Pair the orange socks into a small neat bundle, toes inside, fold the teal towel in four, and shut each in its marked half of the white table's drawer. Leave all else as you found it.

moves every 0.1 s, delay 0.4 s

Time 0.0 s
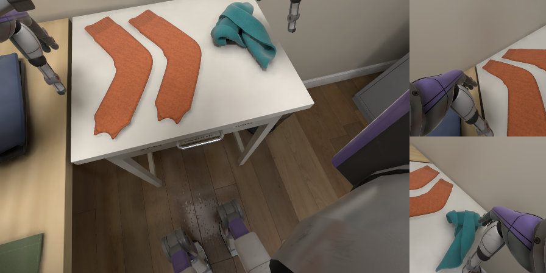C568 R539568355500600500456500590096t515488623i521606624m504606625r487607622e591474291 L427569316500600500544500410096t515512623i521394624m504394625r488393622e391546239 E474568

hold
R500497500e508504499 L500496500e504506501
R500489500e520510498 L500489500e510511503
R500481500e527512497 L500481500e515511504
R500478500e527512497 L500478500e517507505
R500480500e523514499 L500481500e518504504
R500486500e519517501 L500488500e517507503
Re514520501 Le515511503
R500500500
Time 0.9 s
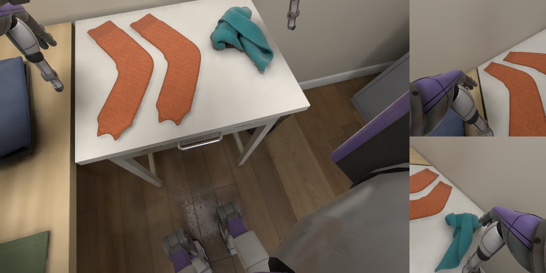C568 R538567355500600500456500590096t515488623i521606624m504606625r487607622e598481291 L427568316500600500543500410096t515512623i521394624m504394625r488393622e394552241 E474568

hold
hold
hold
B500499498
B500496487
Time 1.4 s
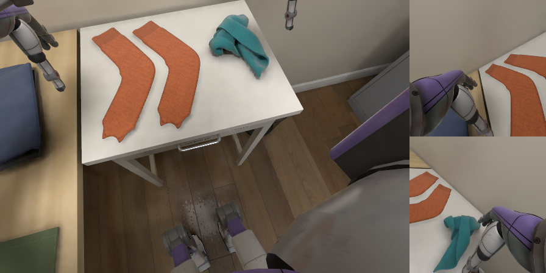C568 R538568357500600500456500590096t515488623i521606624m504606625r487607622e606495292 L426569318500600500544500410096t515512623i521394624m504394625r488393622e401563244 E474568

B501490470
B501485454
B501483449
B501485454
B501489467
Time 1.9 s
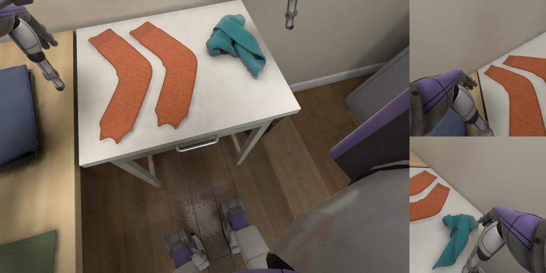C568 R538568357500600500456500590096t515488623i521606624m504606625r487607622e605495293 L427569318500600500544500410096t515512623i521394624m504394625r487393622e401563243 E474568

hold
hold
hold
hold
hold
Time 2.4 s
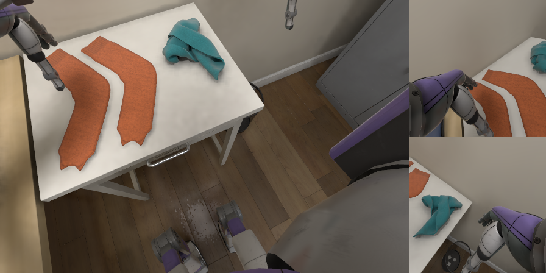C568 R537568357500600500456500590096t515488623i521606624m504606625r487607622e605495293 L426569318500600500544500410096t515512623i521394624m504394625r488393622e400563244 E474568

hold
hold
hold
E510495
E535484
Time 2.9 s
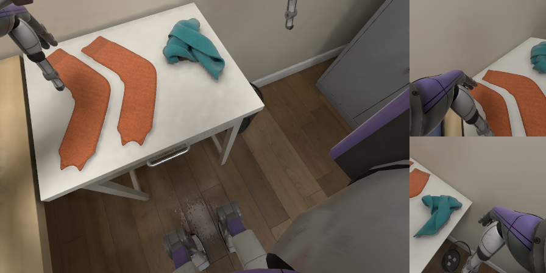C568 R538568357500600500456500590096t515488623i521606624m504606625r487607622e606495292 L426569318500600500544500410096t515512623i521394624m504394625r488393622e401563244 E474568

E566471
E587461
E588461
E566471
hold
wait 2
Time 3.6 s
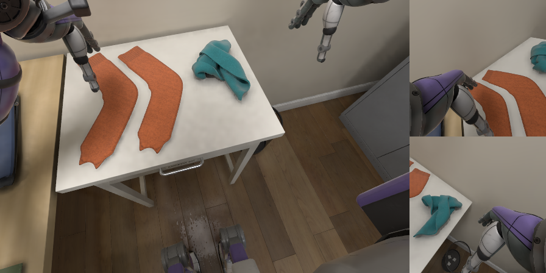C562 R563569344500600500477500597096t515488623i521606624m504606625r487607622e616497266 L446570330500600500523500403096t515512623i521394624m504394625r488393622e405564264 E487562

hold
hold
hold
hold
hold
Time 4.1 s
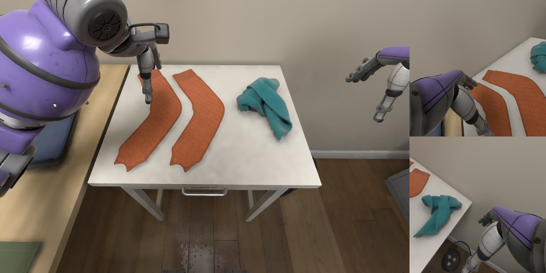C556 R586571325500600500500500600096t515488623i521606624m504606625r487607622e620498237 L469572338500600500500500400096t515512623i521394624m504394625r488393622e414566283 E500556

R502501498500501500500
R504502496500502501500e504509494
R505504494500503501500e507517491
R504506492499503502500e508522490
R502508491499503502500e509527489
R497509492499503503500e508533493
R491511494499502503500e507538497
R483511496499500503500e506542500
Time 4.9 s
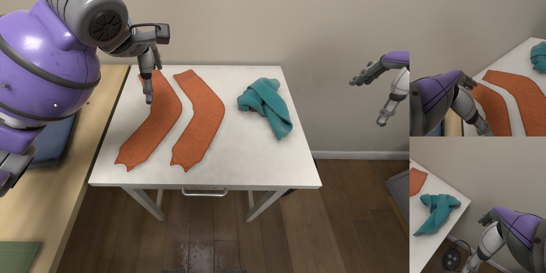C556 R587572323499600500502500600096t515488623i521606624m504606625r487607622e621502235 L469572338500600500500500400096t515512623i521394624m504394625r488393622e414566283 E500556

R475510499500498503500
R469507502500496502500e499543516
R463503504500494501500e495540524
R460498507501492500500e492534529
R458496506502491499500e489529532
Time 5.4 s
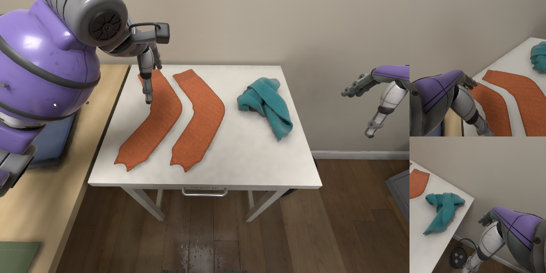C556 R582577319493600499506502600096t515488623i521606624m504606625r487607622e625520232 L469571338500600500500500400096t515512623i521394624m504394625r488393622e414565283 E500556

R460492506503491498500e487522533
R463490505503491497500e487514532
R468489504503492496500e488509529
R474490503503494497500e488506525
R481492502503495497500e492502518
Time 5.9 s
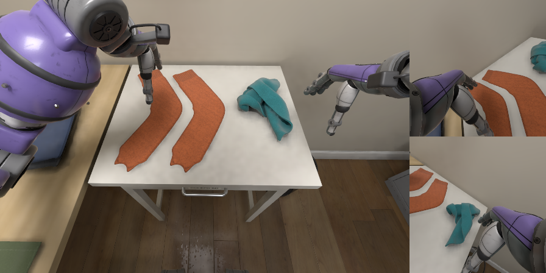C556 R562577322493600500492500600096t515488623i521606624m504606625r487607622e622540245 L469572338500600500500500400096t515512623i521394624m504394625r488393622e414566283 E500556

R488494501502497498500
R495497500
hold
hold
R488505497500498500500t500503501i500497501m500497500r500497500 L503505509500498500500t500497501i500503501m500503500r500503500
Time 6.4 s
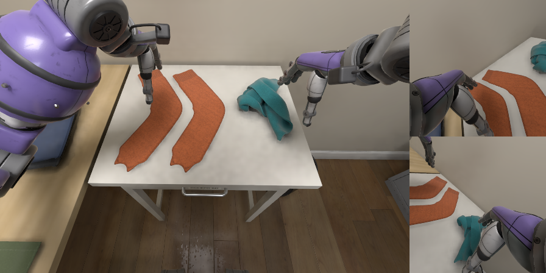C556 R548572324499600505480495598096t515488623i521606624m504606625r487607622e616545259 L469572338500600500500500400096t515512623i521394624m504394625r488393622e415566283 E500556

R476510494500496500500t500508501i500492501m500491500r500491500 L505510519500497500500t500492501i500508501m500509500r500509500
R472512494500496500500t500512501i500489501m500488500r500488500 L506512523499496500500t500488501i500511501m500512500r500512500
R471511493500497500500t500512500i500488500m500488500r500488500 L507512523499496500500t500488500i500512500m500512500r500512500
R471511493500497500500t500511500i500489500m500488500r500488500 L507511523500496500500t500489500i500511500m500512500r500512500
R471511493500496500500t500512500i500489500m500488500r500488500 L507511523500496500500t500488500i500511500m500512500r500512500
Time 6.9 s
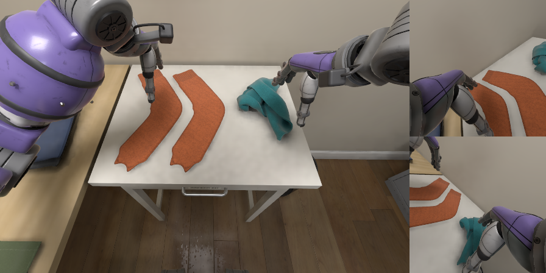C556 R543573323499600505478495597096t515490624i521604625m504604625r488604622e614546262 L470573341500600500502500400096t515510624i521396625m504396625r488395622e415566284 E500556

R472511493500496500500t500503500i500499500m500497500r500495500 L506511522500496500500t500488500i500511500m500512500r500511500
R472512493500496500500t500511500i500496500m500498500r500496500e482511514 L507511522500496500500t500490500i500504500m500501500r500504500
R472512493500496500500t500501500i500498500m500498500 L507511522501496500500t499500500i500501500m500501500r500501500
R472511493500497500500t500504500i500496500m500495500r500496500 L506511522501496500500t500501500i500501500m500501500r500502500
R472511492500497501500t500499500i500499500m500498500 L506511522500496500500t501489498i500508499m500506499
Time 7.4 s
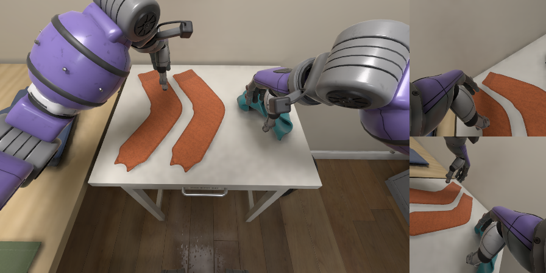C556 R528579319499600505472495596061t515509624i521585626m504585625r488584622e605555271 L473579353500600498510498400060t515491624i521416626m504416625r488416622e423566287 E500556

R472511493500496501500t501514498i500493499m500497499 L507511523500496500500t500499500i500502500m500502500
R472511493500496500500t500501500i500498500m500498500 L507511523500497500500t500494500i500504500m500503500
R471511493500496500500t500506500i500496500m500496500 L507512522500496500500t499505500i500498500m500500501
R471511493500497500500t499494500i500501500m500499500 L506511522500496499500t500503500
R472512493500497500500t500496500e477509509 L507511523501496499500m500499500
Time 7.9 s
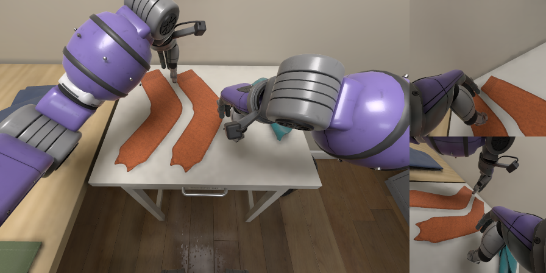C556 R514585316498600505466495594054t515513625i521582626m504582625r488581622e594562278 L476585364500600497516497401048t515484624i521422625m504420625r488420622e431565291 E500556

R472516493501497500500m500501500e479509506 L507515524501497500500
R473520493501497500500e479512502 L507520524500498500500
R476525494e481515498 L507525522
R481527495e486515496 L506527518
R488525497 L504525512
